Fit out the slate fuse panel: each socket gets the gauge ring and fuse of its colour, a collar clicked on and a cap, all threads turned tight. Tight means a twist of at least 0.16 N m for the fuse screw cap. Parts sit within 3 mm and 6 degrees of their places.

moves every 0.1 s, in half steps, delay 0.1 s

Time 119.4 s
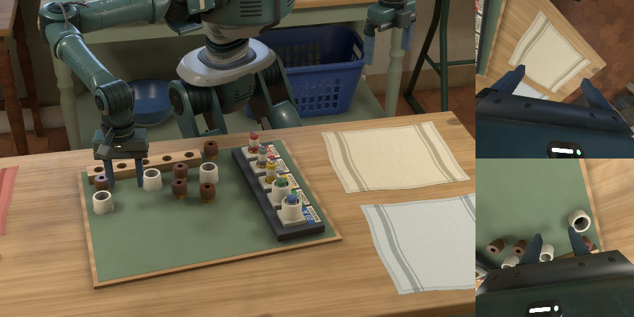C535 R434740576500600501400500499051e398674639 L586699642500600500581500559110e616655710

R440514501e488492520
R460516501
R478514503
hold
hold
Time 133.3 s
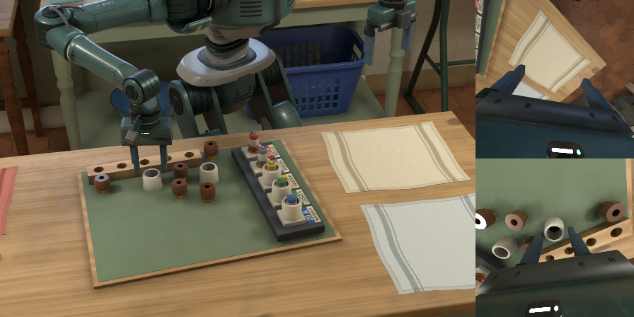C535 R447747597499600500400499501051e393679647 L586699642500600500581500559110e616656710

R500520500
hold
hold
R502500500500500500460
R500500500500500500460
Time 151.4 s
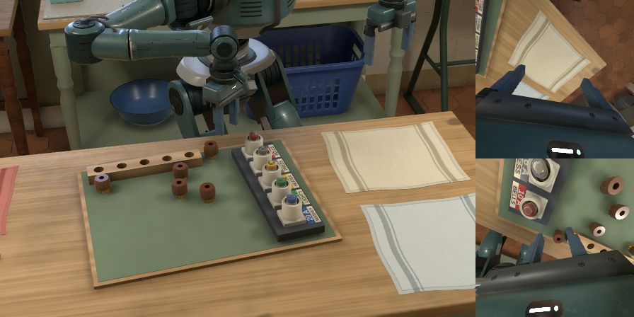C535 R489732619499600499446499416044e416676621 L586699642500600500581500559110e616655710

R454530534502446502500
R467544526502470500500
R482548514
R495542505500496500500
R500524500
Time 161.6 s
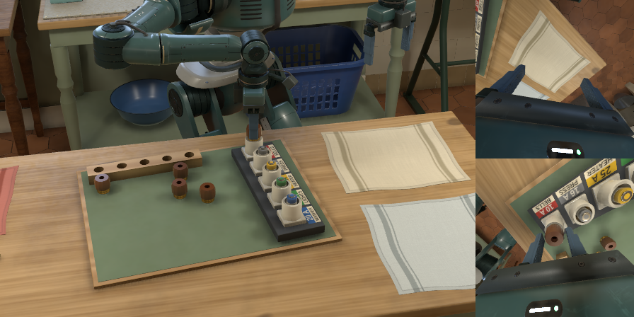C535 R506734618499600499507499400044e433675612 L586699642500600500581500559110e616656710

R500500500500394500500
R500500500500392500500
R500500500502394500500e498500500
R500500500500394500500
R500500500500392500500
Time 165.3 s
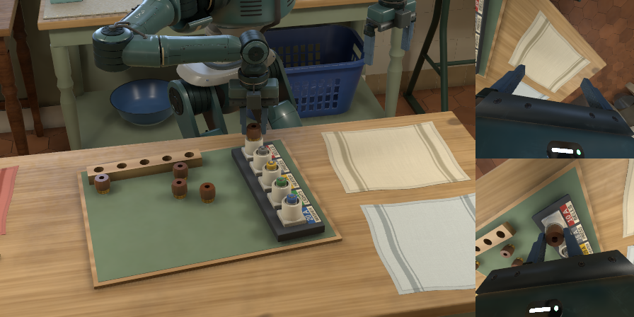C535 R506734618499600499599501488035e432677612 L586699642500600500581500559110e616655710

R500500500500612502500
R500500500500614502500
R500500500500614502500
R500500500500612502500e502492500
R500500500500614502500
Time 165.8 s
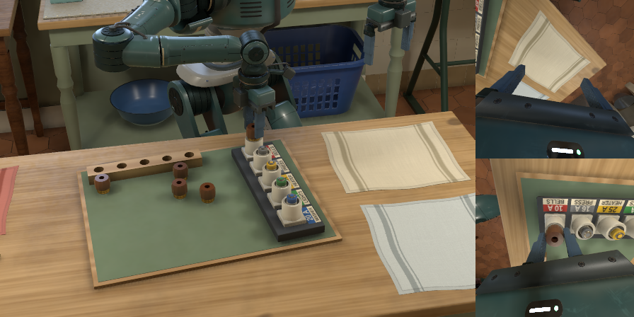C535 R506734618499600499542500409035e432677612 L586699642500600500581500559110e616655710

R500500500500612502500
R500500500500612500500
R500500500500612500500
R500500500500614500500
R500500500500614500500e498496500
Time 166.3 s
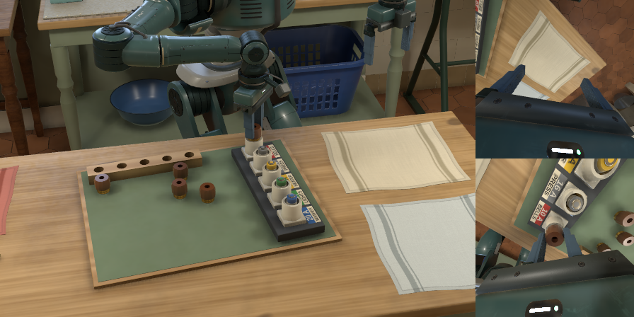C535 R506735618499600500444499417035e432676612 L586699642500600500581500559110e616656710

R500500500500614500500
R500500500500614500500
R500500500500614500500
R500500500500614500500e498500500
R500500500500612500500
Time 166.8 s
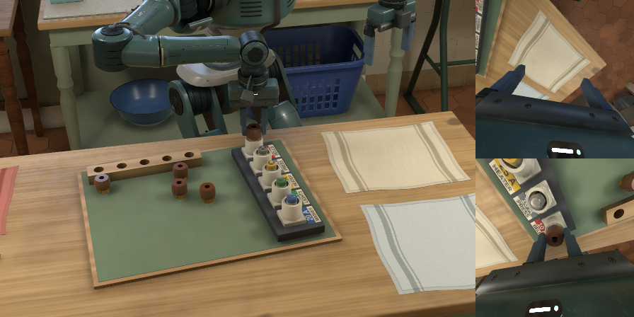C535 R506735618500600499400500505035e432677612 L586699642500600500581500559110e616655710

R500500500500610502500
R500500500500590502500e502496500
R500500500500566500500
R500500500500534500500
hold
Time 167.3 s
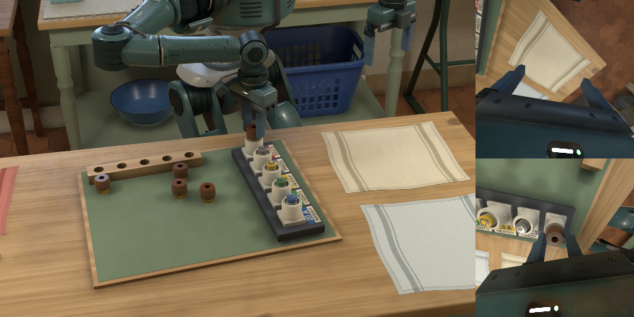C535 R506735618500600499438501579035e432676612 L586699642500600500581500559110e616655710

hold
hold
R500500500500492500510
R500500500500476500509
R500500500500444500500
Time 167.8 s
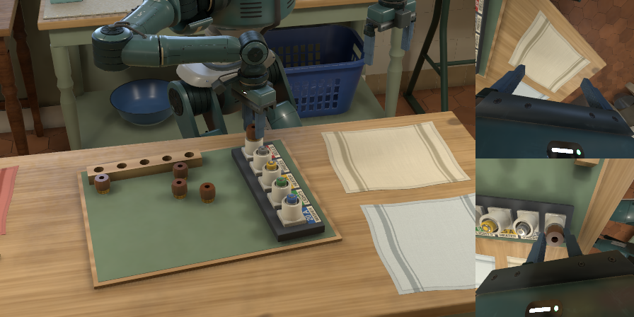C535 R506735618500600499441501581039e432676612 L586699642500600500581500559110e616655710

R500500500500414500500
R500500500500396500500
R500500500500394500500e500494500
R500500500500394500500
R500500500500394500500
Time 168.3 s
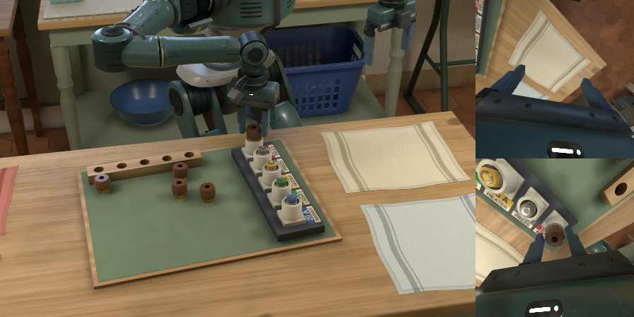C535 R506735618500600499402500519044e432676612 L586699642500600500581500559110e616655710

R500500500500392500500
R500500500500394500500
R500500500500392500500e502496500
R500500500500394500500
R500500500500394500500
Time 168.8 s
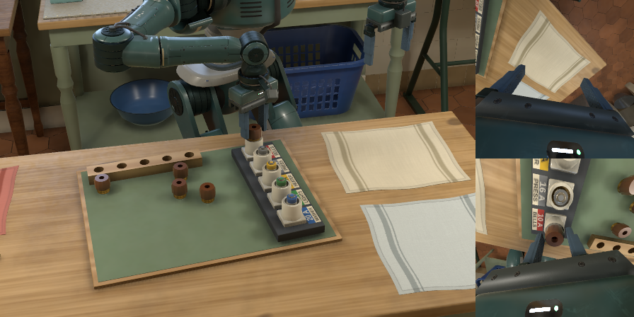C535 R506735618499600500429499430044e432676612 L586699642500600500581500559110e616655710

R500500500500392500500
R500500500500394500500
R500500500500394500500e500496500
R500500500502394500500
R500500500502394500500
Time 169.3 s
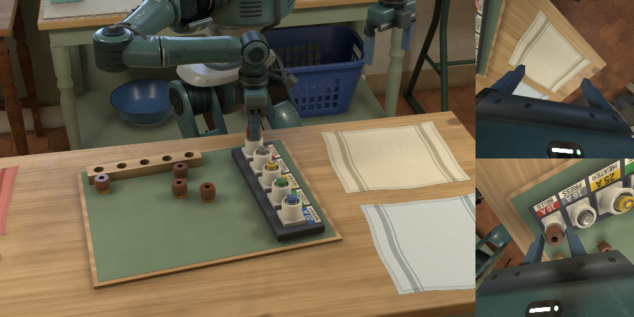C535 R506735618499600499526499403044e433676611 L586699642500600500581500559110e616655710

R500500500500394500500
R500500500500394500500
R500500500500392500500e500494500 Le498500500
R500500500500394500500
R500500500500394500500
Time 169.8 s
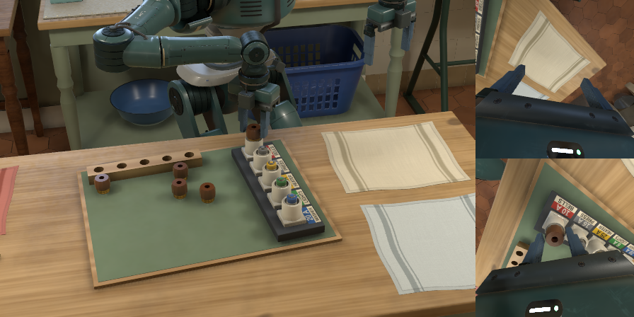C535 R506735618498600499591501458044e433676611 L586699642500600500581500559110e616655710

R500500500502394500500
R500500500502394500500
R500500500500396500500e498496500
R500500500500394500500
R500500500500398500500
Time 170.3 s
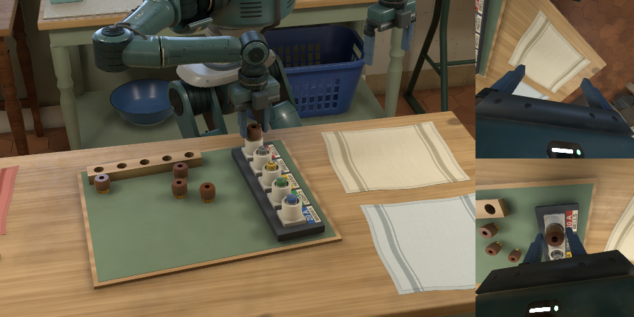C535 R506735618499600499581502559044e432676612 L586699642500600500581500559110e616655710

R500500500500418500500
R500500498500444500500
R500500500500470500500
R500500500
hold
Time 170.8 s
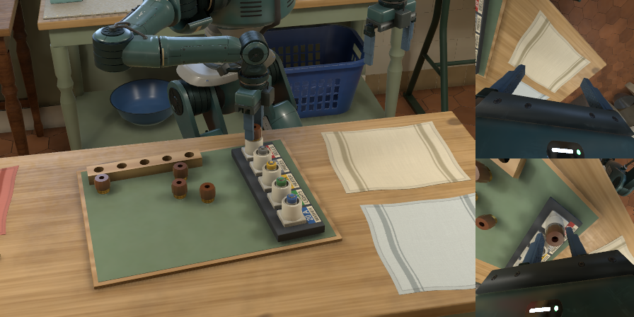C535 R506735618499600499539501592044e432677612 L586699642500600500581500559110e616655710

hold
R500500500500500500460
R500500500500500500460
R500500500500500500460
R500500500500500500465
hold
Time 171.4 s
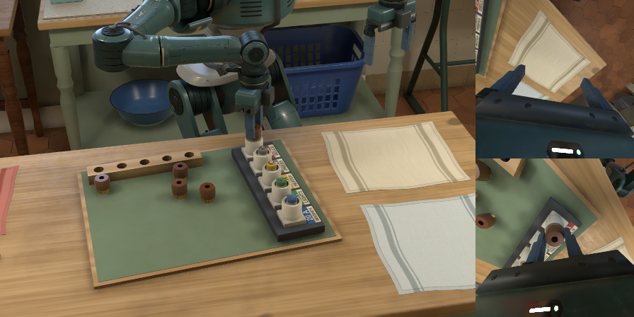C535 R506735618499600499538501592035e432677612 L586699642500600500581500559110e616655710

hold
R500500500500510500500
R500500500500526500500
R500500500500554500500e500494500
R500500500500586500500 Le502508500
R500500500500606500500
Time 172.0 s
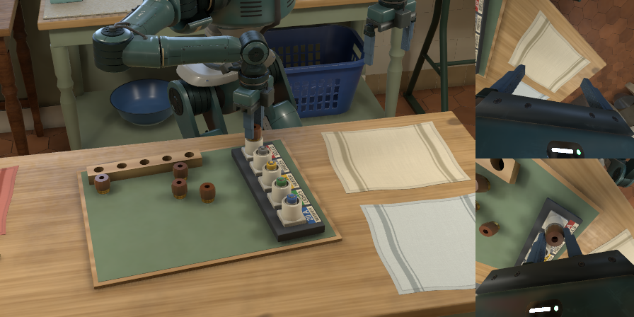C535 R506735618499600499563501578034e432676612 L586699642500600500581500559110e616655710

R500500500500612500500e498500500
R500500500498612500500
R500500500498612500500
R500500500500614500500
R500500500500612500500e502496500 Le500500502
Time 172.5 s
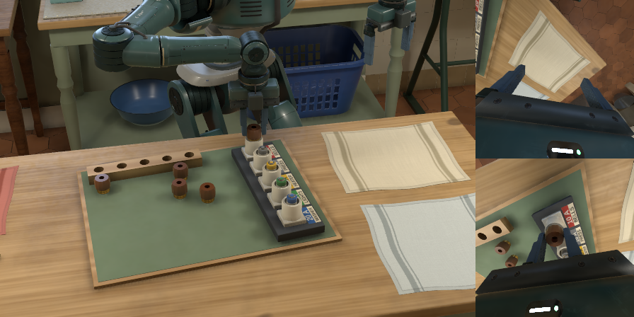C535 R506735618499600499600501499034e432676612 L586699642500600500581500559110e616655710

R500500500500612500500
R500500500500612502500
R500500500500614502500
R500500500500612500500e498498500
R500500500500614502500
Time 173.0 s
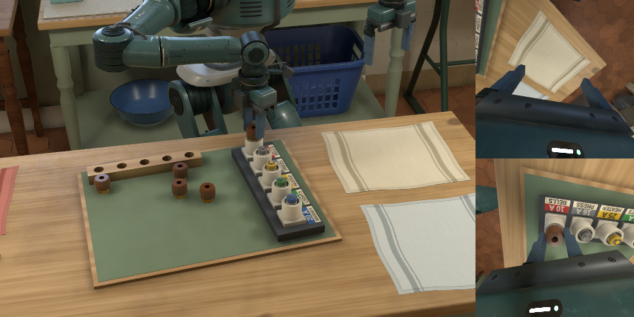C535 R506735618499600499551500414034e432677612 L586699642500600500581500559110e616655710

R500500500500614502500
R500500500500614500500
R500500500500614500500e500494502
R500500500500612500500
R500500500500612500500
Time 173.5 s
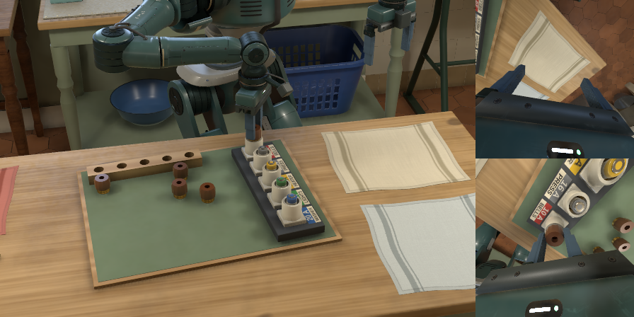C535 R506735618499600500453499412034e432676612 L586699642500600500581500559110e616655710

R500500500500612500500
R500500500500614500500
R500500500500614500500e498498500
R500500500500612500500
R500500500500612502500
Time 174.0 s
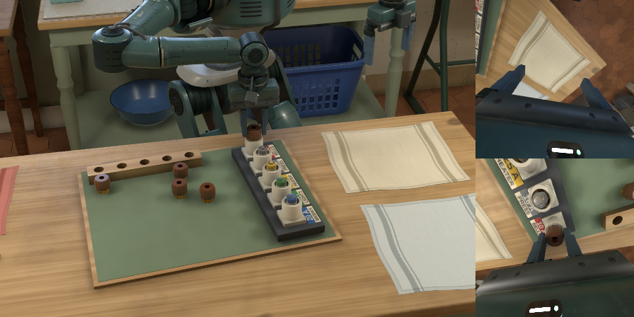C535 R506735618500600500400500495034e432677612 L586699642500600500581500559110e616655710

R500500500500614502500
R500500500500600500500e500496500 Le498500500
R500500500500578500500
R500500500500550502500
hold
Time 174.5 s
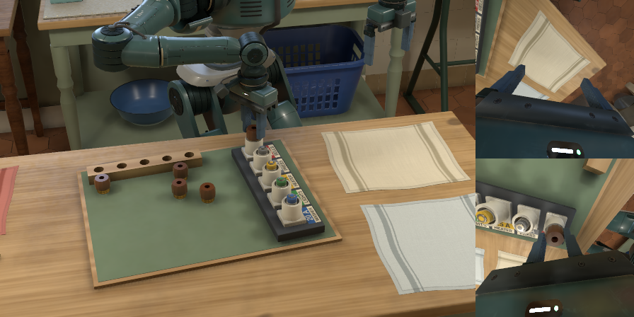C535 R506735618500600499435500576034e432676612 L586699642500600500581500559110e616655710

hold
hold
R500500500500492500510
R500500500500478500509
R500500500500444502500
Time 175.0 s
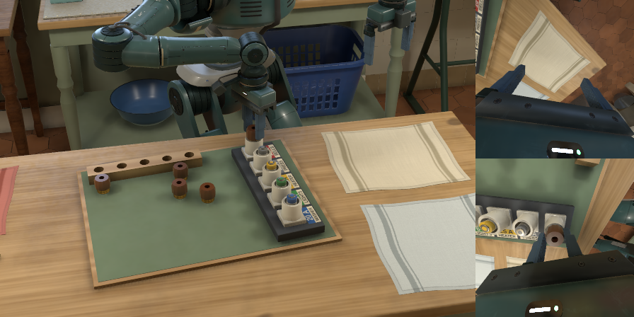C535 R506735618500600499440501580034e432677612 L586699642500600500581500559110e616655710

R500500500500412502500
R500500500500396500500
R500500500500394500500e498496500
R500500500500394500500
R500500500500392500500
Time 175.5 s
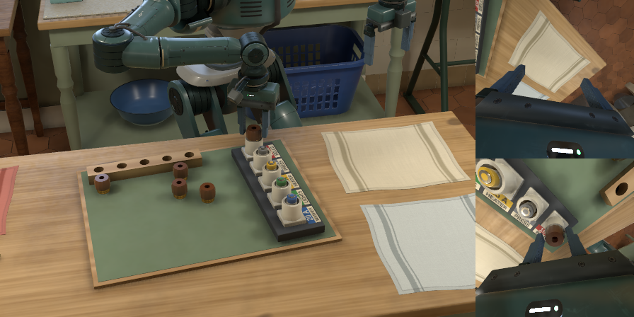C535 R506735618499600499402499520043e432677612 L586699642500600500581500559110e616655710

R500502500502392500500
R500500500502394500500e498498500
R500500500500394500500
R500500500500394500500
R500500500500392500500
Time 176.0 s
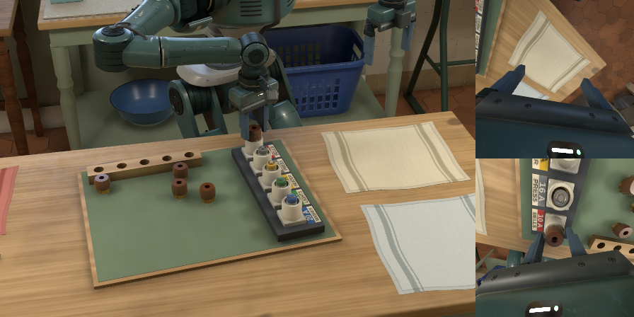C535 R506735618499600499436499424043e433677611 L586699642500600500581500559110e616655710

R500500500500394498500e498496502
R500500500500394498500
R500500500500394500500
R500498500500392500500
R500500500500392500500
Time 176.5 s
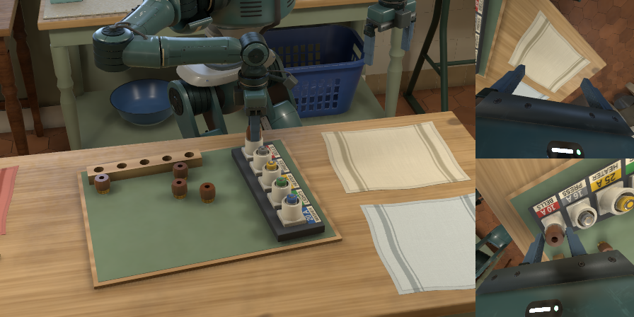C535 R506735618499600499516499401043e432677612 L586699642500600500581500559110e616655710

R500500500500394500500e500494500 Le500502500
R500500500500394500500
R500500500500394500500
R498500500500394502500
R500500500500394502500
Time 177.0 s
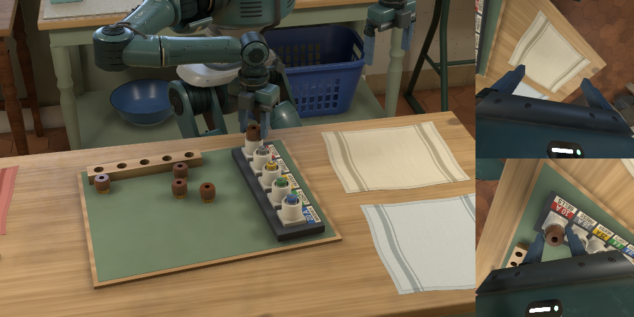C535 R506735618499600499591500458043e432676612 L586699642500600500581500559110e616655710

R500500500500392500500e498498500
R500500500502394500500
R500500500502396500500
R500502500500394500500
R500500500500396500500e500494502
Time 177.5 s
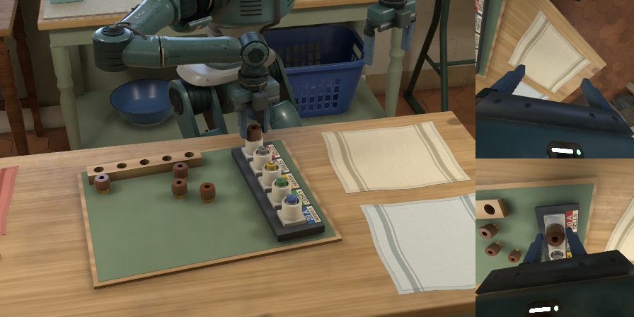C535 R506735618499600499587501550043e432677612 L586699642500600500581500559110e616655710

R500500500500418500500
R500498500500444500500
R500498500500470500500
hold
R500502500500498500500
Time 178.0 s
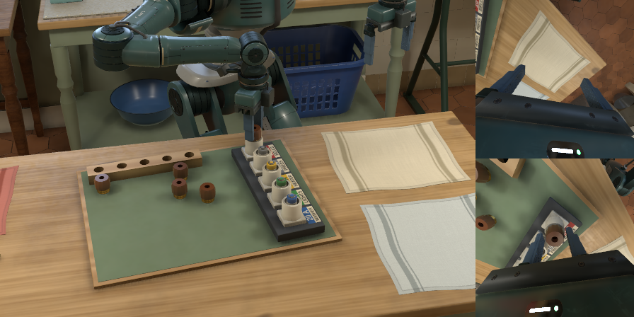C535 R506735618499600499539501592043e432676612 L586699642500600500581500559110e616655710

hold
hold
R500500498500500500460
R500500498500500500460
R500500500500502500460
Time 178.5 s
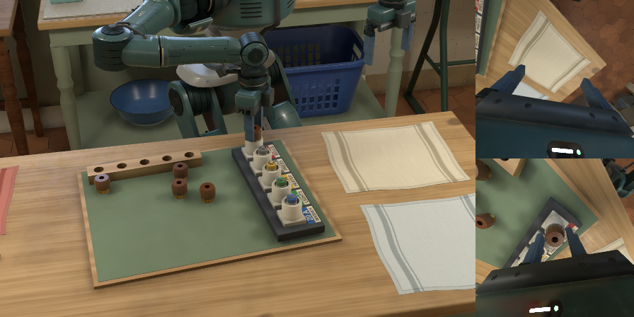C535 R506735618499600499538501592039e432676612 L586699642500600500581500559110e616655710

R500500500500502500465
R500500500500502500500
R500500500500518500500
R500500500500538500500
R500500500500568500500
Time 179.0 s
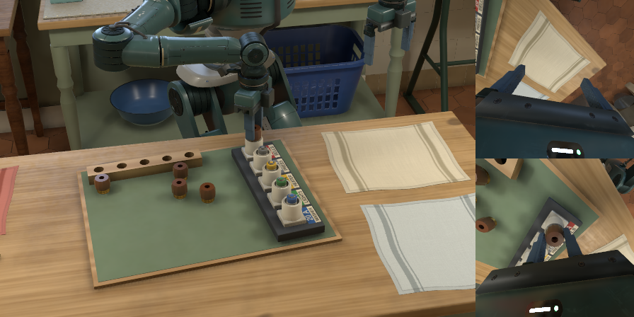C535 R506736618499600499547501588034e432676612 L586699642500600500581500559110e616655710

R500500500500592500500
R500500500500604500500e502496500
R500500500500608502500
R500500500500608502500
R500500500500608502500
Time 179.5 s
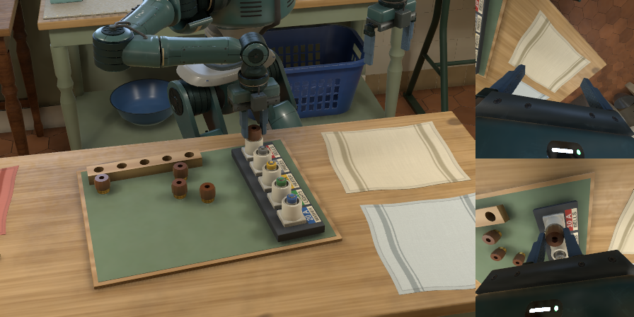C535 R506736618499600499598501522034e432676612 L586699642500600500581500559110e616655710

R500500500500608502500
R500500500500608502500e504494500
R500500500500606502500
R500500500500608502500
R500500500500608502500
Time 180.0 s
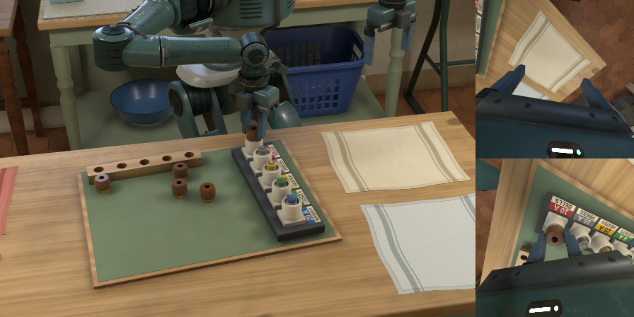C535 R506736618499600499573500432034e432676612 L586699642500600500581500559110e616656710

R500500500500608502500
R500500500500608502500
R500500500500608500500e500496500
R500500500500608500500
R500500500500608500500
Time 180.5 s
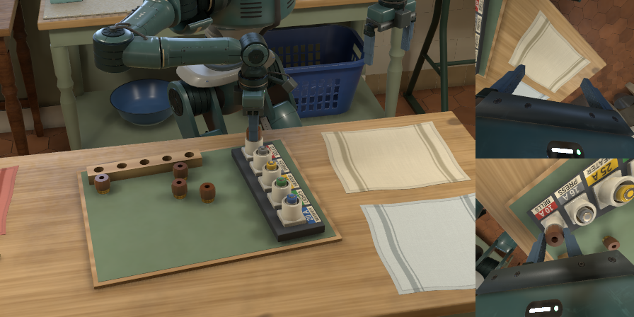C535 R506736618499600499475499403034e432677612 L586699642500600500581500559110e616655710

R500500500500608500500
R500500500500608500500e498498500
R500500500500608500500
R500500500500606500500
R500500500500598500500
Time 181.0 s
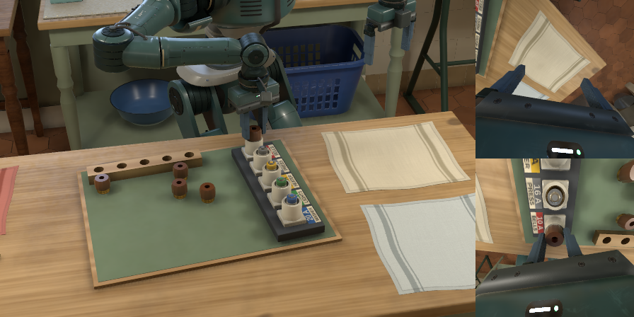C535 R506736618499600499409499458034e432677612 L586699642500600500581500559110e616655710

R500500500500586500500e500496500 Le498500500
R500500500500566500500
R500500500500546500500
R500500500500536500500
R500500500500534500500
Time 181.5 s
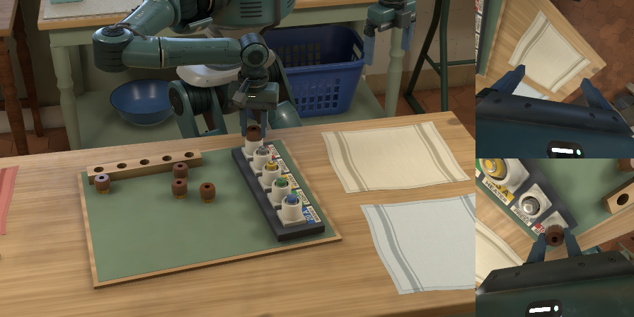C535 R506736618499600499402500519034e432677612 L586699642500600500581500559110e616655710

R500500500500534500500
R500500500500534500500
R500500500500526500500
R500500500500518500500
R500500500500514500500
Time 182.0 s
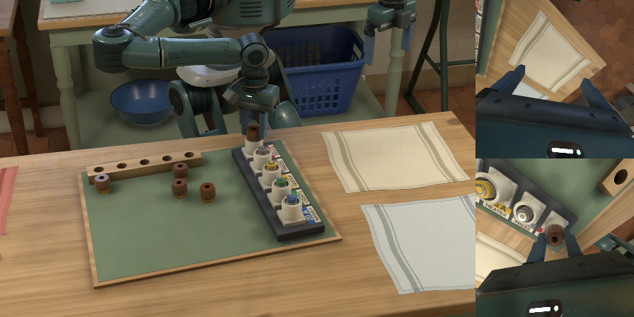C535 R506736618499600499410500544034e432677612 L586699642500600500581500559110e616655710

R500500500500514500500
R500500500500496500500
hold
hold
hold
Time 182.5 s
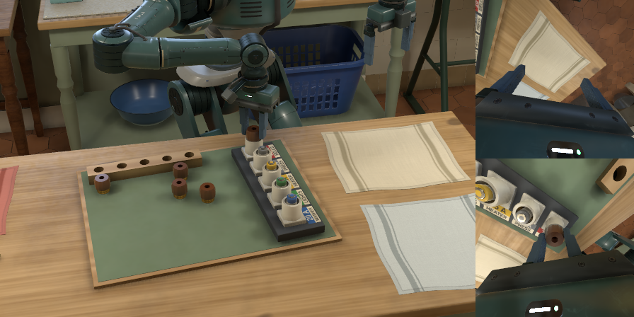C535 R506736618499600499411500546034e432677612 L586699642500600500581500559110e616655710

hold
R500500500500498500510
R500500500500498500509
hold
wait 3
R500476500
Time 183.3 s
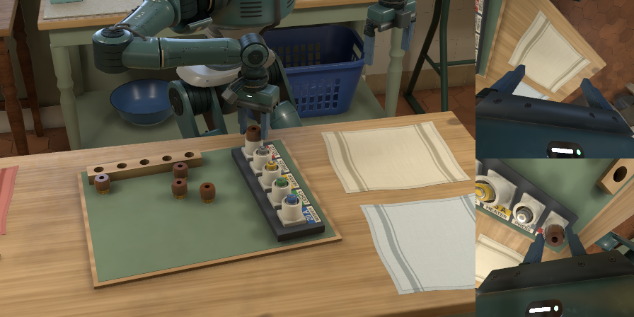C535 R506736618499600499411500545043e432677612 L586699642500600500581500559110e616655710

R496454499500496500500
R475450491500484500500
R451466482500466500500
R432494474500446500500
R422518473500428500500
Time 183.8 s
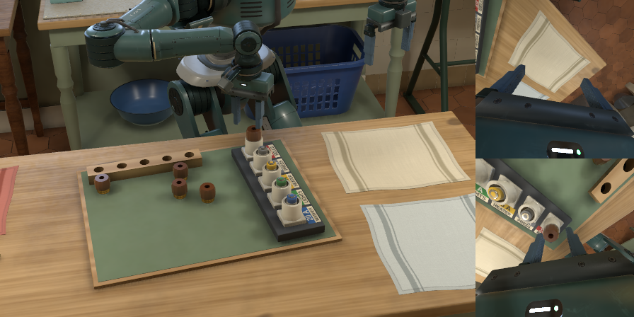C535 R501727616500600499406500534043e427675614 L586699642500600500581500559110e616655710

R420530474500418500500
R420532472500412500500
R418534472500408500500
R418534472498410500500
R422532471498418500500
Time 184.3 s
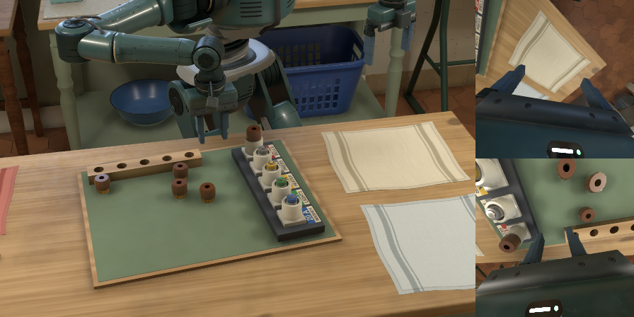C535 R480734609500600500407500462043e408678627 L586699642500600500581500559110e616655710

R428530475500430500500
R443530481500454502500
R462528487498476500500
R481516494
hold
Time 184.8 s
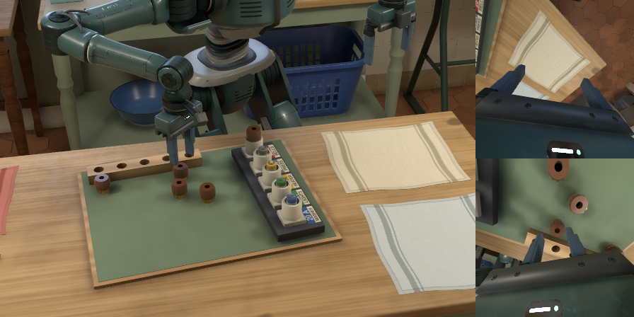C535 R464742604500600500438500421043e398678638 L586699642500600500581500559110e616655710

R500500500
hold
hold
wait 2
R500516500500502502500
R500532500
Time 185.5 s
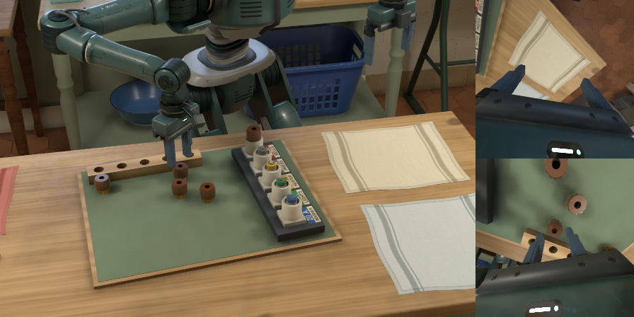C535 R463743603500600499439499421043e398678639 L586699642500600500581500559110e616655710

R500538500
R500532500
R500520502
hold
hold
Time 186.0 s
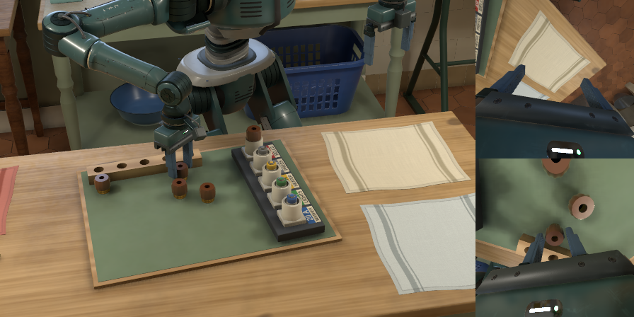C535 R463751603499600500438499421043e399679637 L586699642500600500581500559110e616655710

R500500500502500500460
R500500500502500500460
R500500500500500500460
hold
hold
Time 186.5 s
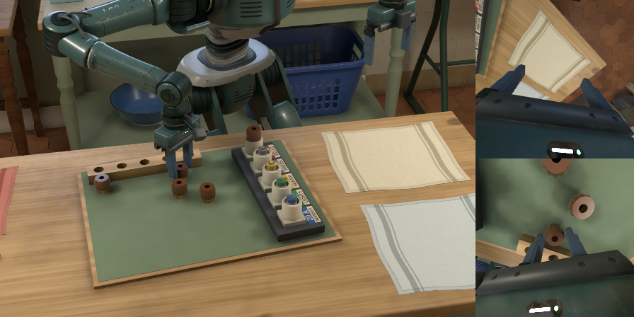C535 R463751603499600500438499421043e399679637 L586699642500600500581500559110e616655710

hold
R500500500500500500460
hold
hold
hold
R514482498500496500500
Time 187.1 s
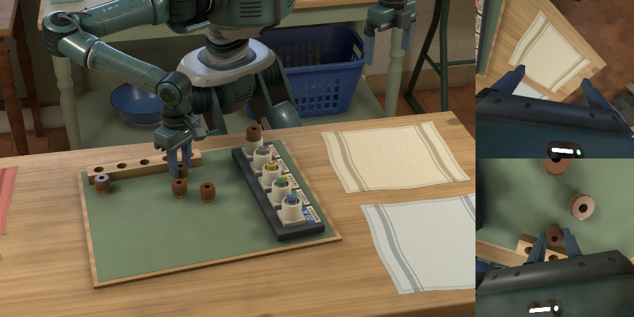C535 R463751603499600500438499421034e399679637 L586699642500600500581500559110e616655710

R530464498500488500500
R552454500500468500500
R570454499500446500500
R585454500500426500500e555496439
R589454499502418500500e565488440 Le500498502
